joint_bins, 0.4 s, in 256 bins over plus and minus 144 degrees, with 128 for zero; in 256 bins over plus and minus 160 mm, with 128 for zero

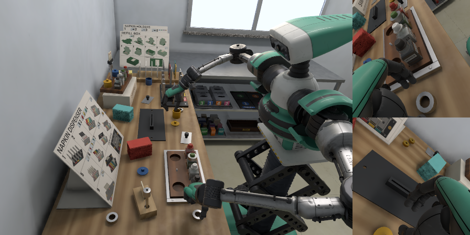R joints 84 85 -89 123 55 -54 50, 479 -318 111, 0 0 -100, 100 -1 0, 30, tips 15 24 124, 24 69 126, 6 69 125, -10 40 66, -22 39 59. L joints 96 78 -109 107 120 -52 -70, 418 267 54, 0 0 -100, -14 99 0, 54, tips 15 -13 124, 24 -81 126, 6 -81 125, -10 -40 66, -22 -39 60. Torso joints 236. Base. Camera 587 791 751, -11 -84 -53, -99 8 7

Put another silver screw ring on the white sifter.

128 128 128 128 128 128 128 81 128 128 128 128 128 128 128 128 128 128 128 128 128 128 128 127 128 128 128 128 129 129 143 128 128 128 128 128 128 128 128 128 128 128 128 128 128 128 128 128 128 128
